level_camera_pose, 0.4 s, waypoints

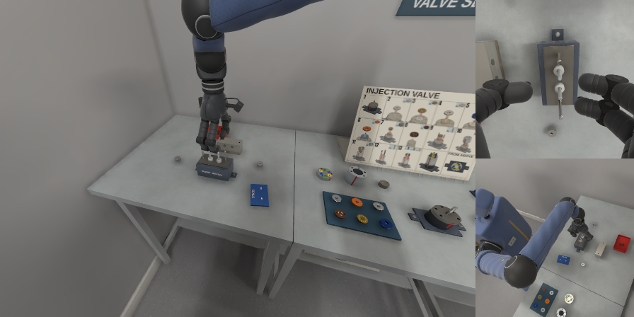R -67 340 482, 0 100 1, -35 1 -94, 48, tips 0 -36 159, 15 35 160, -15 34 160. Base. Head 3 40. Camera 478, 0 65 76, 100 0 0
R483585370500600501465501406048t500500500i500500500m500500500 B500500500 E500500

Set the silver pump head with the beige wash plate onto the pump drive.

R486585383500600500465500406048 E501500
